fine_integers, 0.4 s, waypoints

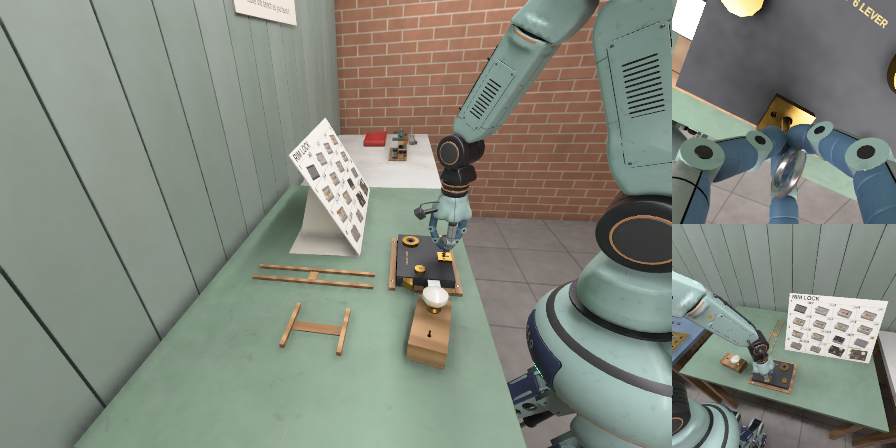R 239 -193 78, 0 -1 -100, 3 -100 1, 2, tips 0 -7 146, 9 6 146, -8 5 146. Base. Camera 355 498 524, 21 -85 -49, -98 -21 -6
23885,-19280,7759,31297,431,-14,192,0,-742,14576,856,568,14613,-792,465,14614,0,0,0

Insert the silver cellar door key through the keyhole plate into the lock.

23885,-19280,6359,31405,422,-137,0,0,-5,14226,-294,9,13929,244,21,14006,39,1,0
